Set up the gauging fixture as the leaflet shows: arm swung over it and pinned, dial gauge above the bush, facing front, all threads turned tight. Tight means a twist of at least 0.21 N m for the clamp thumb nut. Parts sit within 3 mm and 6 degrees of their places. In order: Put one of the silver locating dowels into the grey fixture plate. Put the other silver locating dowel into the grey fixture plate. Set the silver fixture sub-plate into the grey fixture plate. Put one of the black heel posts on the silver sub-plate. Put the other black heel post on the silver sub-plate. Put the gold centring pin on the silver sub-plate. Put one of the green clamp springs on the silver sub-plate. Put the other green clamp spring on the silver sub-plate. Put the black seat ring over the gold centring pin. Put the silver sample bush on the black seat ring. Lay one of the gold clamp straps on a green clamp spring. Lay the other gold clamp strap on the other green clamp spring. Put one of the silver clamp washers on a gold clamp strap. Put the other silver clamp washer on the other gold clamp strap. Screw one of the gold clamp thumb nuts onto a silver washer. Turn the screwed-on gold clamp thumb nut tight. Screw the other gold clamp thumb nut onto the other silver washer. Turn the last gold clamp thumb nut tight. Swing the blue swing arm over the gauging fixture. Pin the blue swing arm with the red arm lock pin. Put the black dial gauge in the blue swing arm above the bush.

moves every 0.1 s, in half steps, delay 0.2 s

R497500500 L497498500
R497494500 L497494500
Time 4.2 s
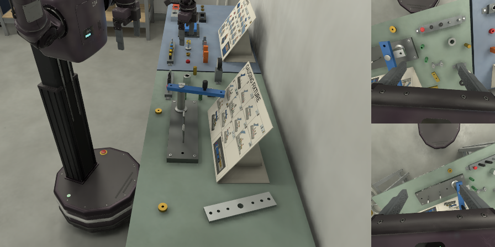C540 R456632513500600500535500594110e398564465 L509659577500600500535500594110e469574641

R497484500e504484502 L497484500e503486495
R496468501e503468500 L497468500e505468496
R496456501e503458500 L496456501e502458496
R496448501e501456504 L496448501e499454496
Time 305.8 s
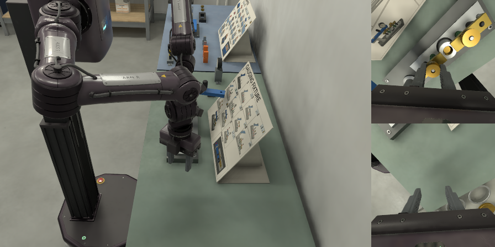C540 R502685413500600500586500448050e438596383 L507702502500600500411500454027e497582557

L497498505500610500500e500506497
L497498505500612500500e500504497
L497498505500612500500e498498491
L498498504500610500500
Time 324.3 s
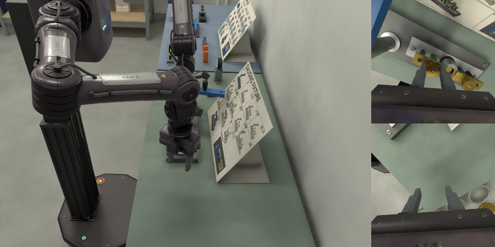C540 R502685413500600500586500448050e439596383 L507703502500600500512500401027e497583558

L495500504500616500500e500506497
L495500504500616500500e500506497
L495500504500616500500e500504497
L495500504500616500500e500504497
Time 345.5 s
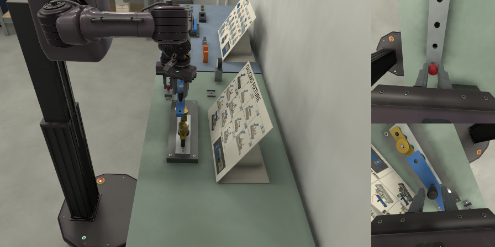C540 R502685508500600500411500546034e493585442 L488718571500600500600500498018e469603626

R496482498 L499482498
R496462495500500500536 L497464497
R498452478e490454482 L497450497500500500500
R498452457500496500500e483444467 L499442498
R498464426502492499500e473462437 L501424492
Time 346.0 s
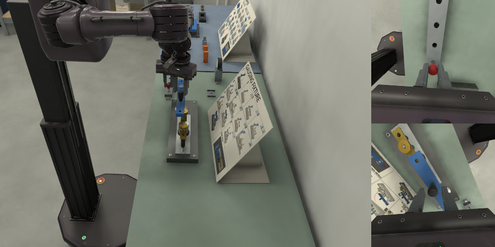C540 R502680508500600500411500546034e492580440 L488713571500600500600500498018e468600628

R496482399500490500500e464480410 L506406482
R498494385501488502500e456492407 L517400465
R499502381500486500500e449496407 L526404447
R499508383500486500500e444500414 L538422430
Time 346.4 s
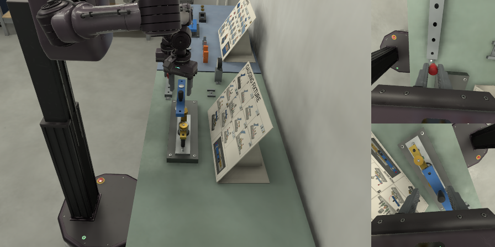C540 R503673490500600500408500540070e484574422 L490695568501600500600499498018e467592629

R499510386500486500500e441514419 L543442417e572460430
R499510386500486500500 L541462421e565464428
R498512385498486501500 L535476432e552470428
R496510386497484500500 L523492452e535478448
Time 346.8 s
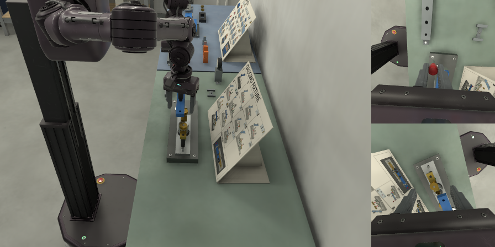C540 R503675465500600501405500530070e470576402 L499680553500600500600500498018e480584616

R497510388499484498500 L511504473e522488464
R496512389500486500500 L504506489
R499512389499486498500
R500512391499484498500
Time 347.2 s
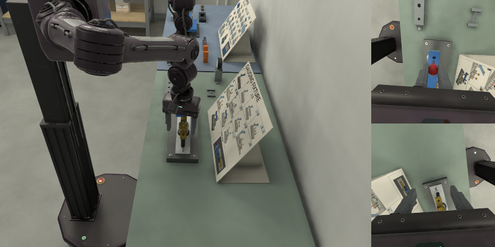C540 R503678439500600501402500519070e453580390 L503679543500600501600500498018e486580608

R498514395498484501500e454530479
R498516408498486501500e463526484
R498518423499490498500e474518491
R500516450499492498500
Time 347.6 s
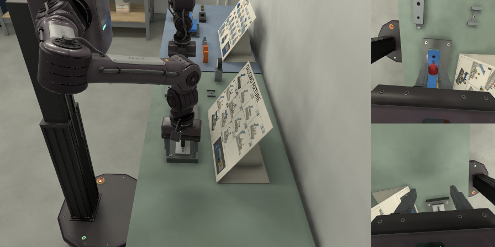C540 R503682415499600501400499508070e441586384 L504679543500600500600500498018e485581608

R498514473
R498508491497498500500
hold
hold
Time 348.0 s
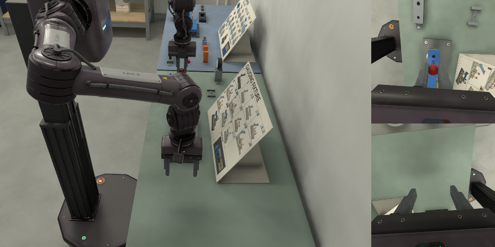C540 R504686405500600500400500503070e439588383 L504679543500600500600500498018e485581608

hold
hold
hold
R498496504 L498500504
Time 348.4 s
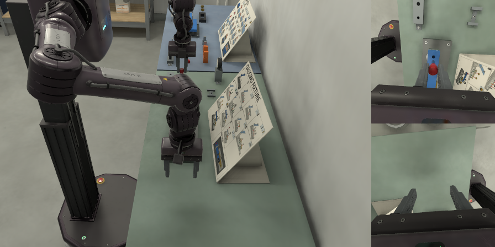C540 R504686405500600500400500503070e439588383 L504679543500600500600500498018e485581608

R499496506 L498500507
hold
hold
R497498503
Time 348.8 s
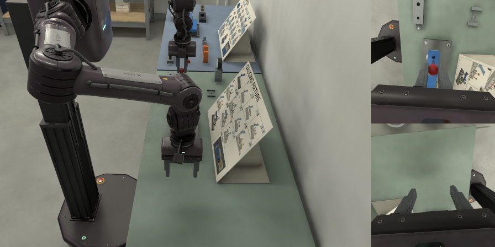C540 R504686405500600500400500503070e439588383 L504679544500600500600500498018e485581609

L498498501
L500500503
L499504506501500502500
L498508510
L498510507501500502500
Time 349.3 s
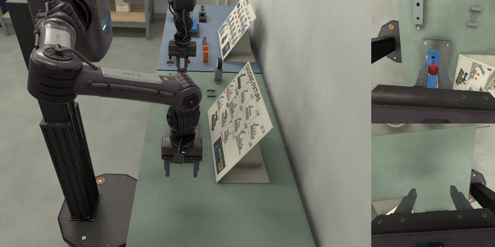C540 R504686405500600500400500503070e439588383 L504680544500600501600500498018e485581608

L498510504
L497510503
L497510503
L497510503
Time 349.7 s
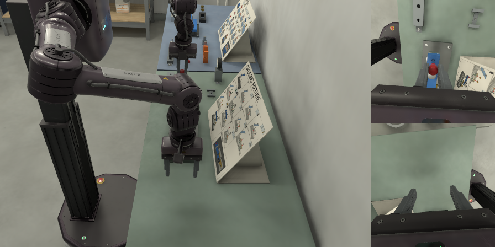C540 R504686405500600500400500503070e439588383 L504682545499600501600501498018e486582608

L498510504
L498510501
L498510501
L497510503
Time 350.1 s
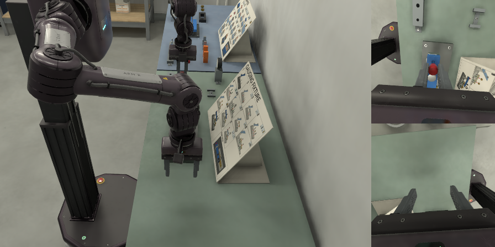C540 R504686405500600500400500503070e439588383 L504685545499600501600501498018e486584608

L497510503
L498510501
L498510501
L497510503
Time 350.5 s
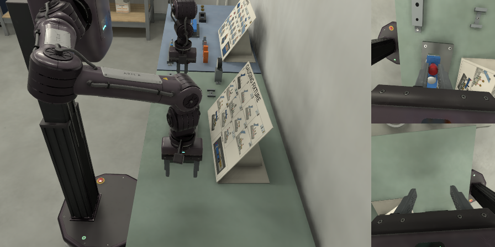C540 R504686405500600500400500503070e439588383 L504687545499600502600501498018e487585607

L497510503
L498508501
L498506501
hold
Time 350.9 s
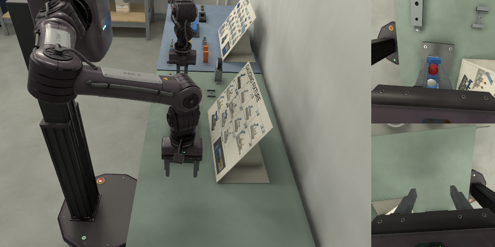C540 R504686405500600500400500503070e439588383 L504690545499600501600501498018e487586607

hold
L498498501
hold
hold
hold
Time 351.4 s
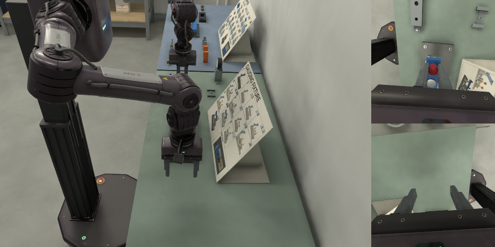C540 R504686405500600500400500503070e439588383 L504690545499600502600502498018e487586607

L497500503500500500512
hold
hold
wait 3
L498492501
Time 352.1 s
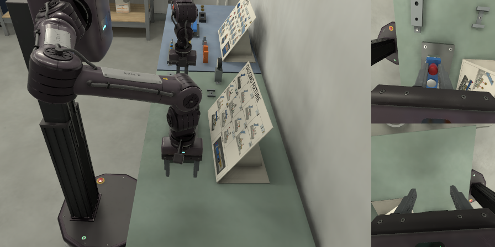C540 R504686405500600500400500503070e439588383 L504690545498600502600502498030e487586607

L498478501
L502464509499500498508
L515456524
L531460547
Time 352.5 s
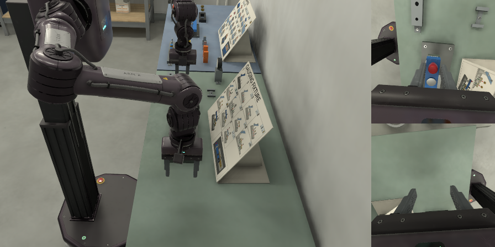C540 R504686405500600500400500503070e439588383 L504687545499600502600501498037e486584608

L550476570
L565492587
L568502591e479498525
L570508593e484496518
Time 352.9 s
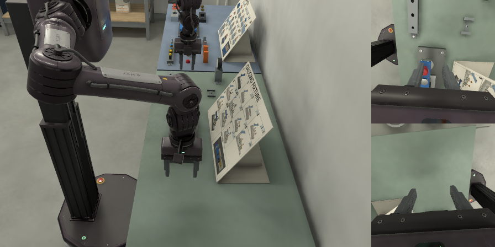C540 R504686405500600500400500503070e439588383 L513680556499600501600501498038e480582616

L570510590e492500509
L567512590e498508504
L567514590500500497500e505508496
L567518590
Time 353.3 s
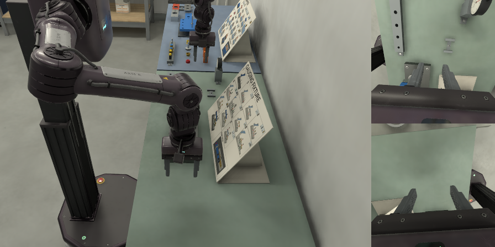C540 R504686405500600500400500503070e439588383 L529682577499600501600501498038e477582619

L567516587
L564518582
L553520570499500498500e525530474
L538520555e522534476
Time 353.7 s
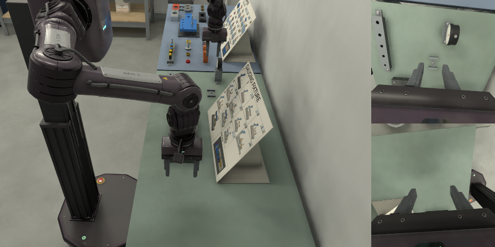C540 R504685405500600500400500503070e439588383 L544686596499600500600501498038e480585616

L522518536e519524476
L513514518
L504506507
hold
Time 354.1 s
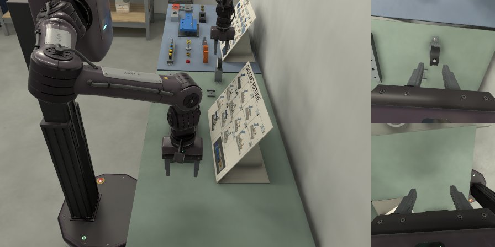C540 R504685406500600500400500503070e439588383 L552690607499600500600501498038e484590612

hold
hold
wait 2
L496498498
hold
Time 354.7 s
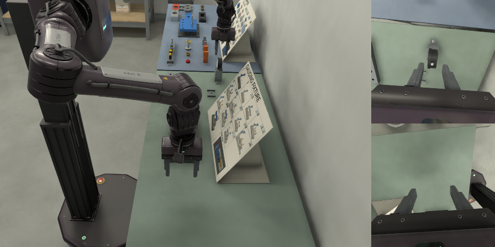C540 R504686405500600500400500503070e439588383 L552691607500600500600500498038e484590612

hold
hold
L494512502
L493526504
L495536504
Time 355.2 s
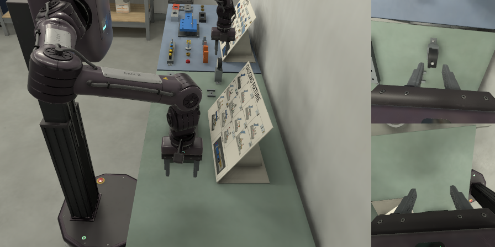C540 R504686405500600500400500503070e439588383 L552691607500600500600500498038e484590612

L498540501
L496536501
L497526500500500500462
L497514500
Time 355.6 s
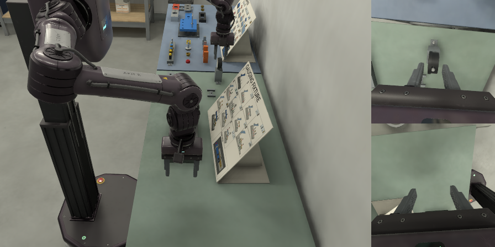C540 R504686405500600500400500503070e439588383 L552700608499600500600501498038e485595611

L496506501
L496502501
hold
hold
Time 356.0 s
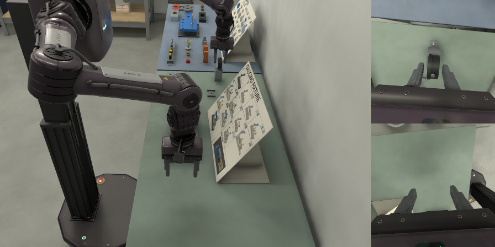C540 R504686405500600500400500503070e439588383 L552703608499600500600501498033e485597610

hold
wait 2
L497482500
L497464500
L497452503
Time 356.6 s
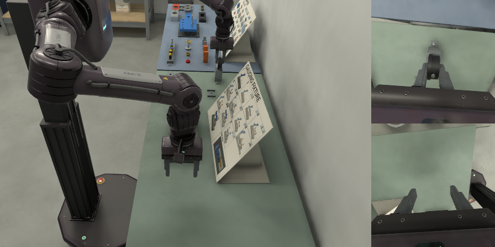C540 R504686405500600500400500503070e439588383 L552702607499600500600501498021e485596610

L496448501
L496444501
L496444498
L495444481
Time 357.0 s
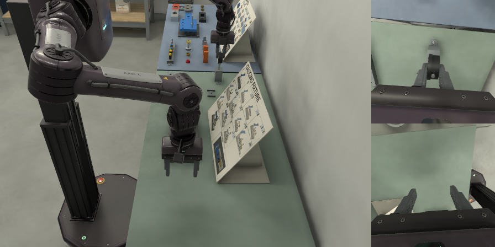C540 R504685405500600500400500503070e439588383 L552692608500600500600500498021e483590613

L492444460
L487448428e505468488
L483458402
L481468390
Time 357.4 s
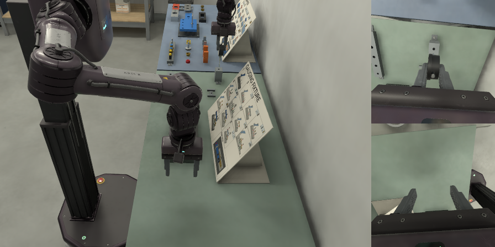C540 R504685406500600500400500503070e439588383 L551680601500600500600500498021e482584614

L482476388500500500500
L482480388
L477482389
L473484390e526486450
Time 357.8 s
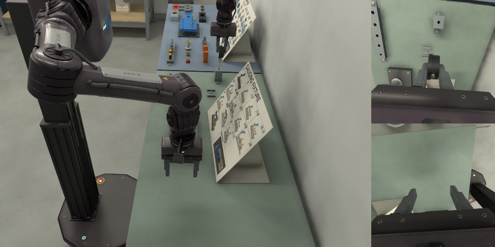C540 R504686405500600500400500503070e439588383 L548674577500600501600500498021e486581608

L469484391e525476443
L463482393e522480445
L457482395e519480442
L449482399e515476443
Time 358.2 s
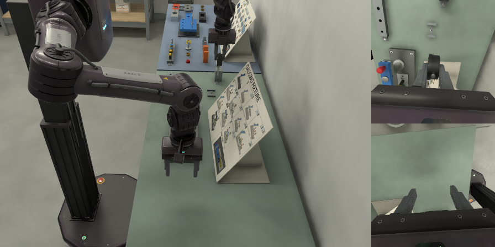C540 R504686405500600500400500503070e439588383 L542671552500600501600500498021e490577598

L444482401e514484444
L439482405e512486446
L433484410e508478441
L429484411e506478438
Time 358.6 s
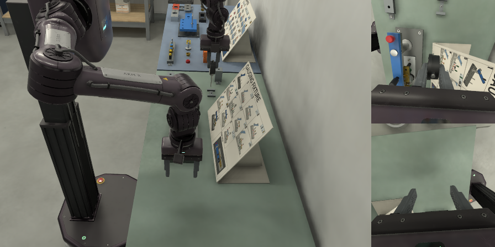C540 R504686405500600500400500503070e439588383 L532667529500600501600500498021e493573586

L425484414
L427486412
L428488417e498484429
L437494428e495482431
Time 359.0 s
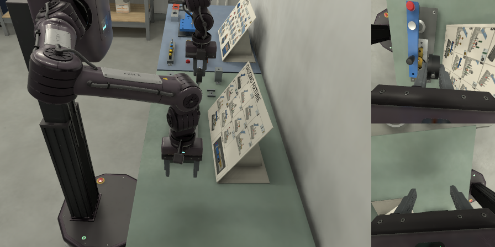C540 R504686405500600500400500503070e439588383 L517664509500600500600500498021e495570573

L448498441e497496443
L462504461
L476508478
L488506492
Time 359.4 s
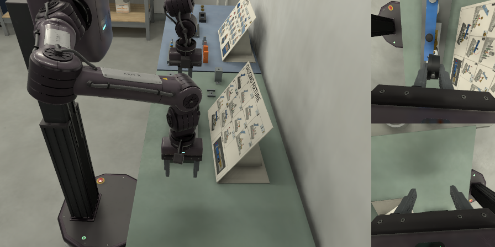C540 R504686405500600500400500503070e439588383 L504663493500600501600500498021e494568561

hold
hold
hold
hold
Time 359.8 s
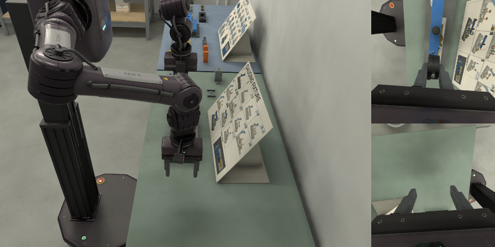C540 R504686405500600500400500503070e439588383 L502665491500600500600500498021e494569560

hold
L500498503
L499498506
hold
hold
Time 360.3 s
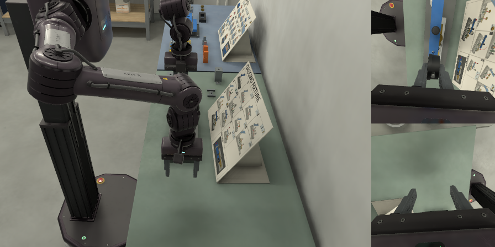C540 R504686405500600500400500503070e439588383 L503665491500600500600500498021e494569560

hold
hold
L498502501
L498508501
L497510503
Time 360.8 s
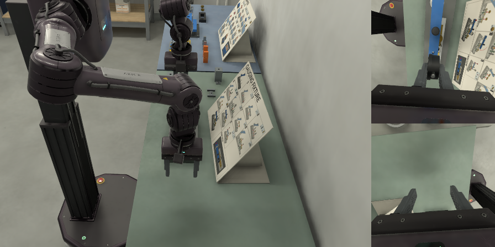C540 R504686405500600500400500503070e439588383 L503665491500600500600500498021e494569560

L497508503
L497508503
L497510503
L497510503
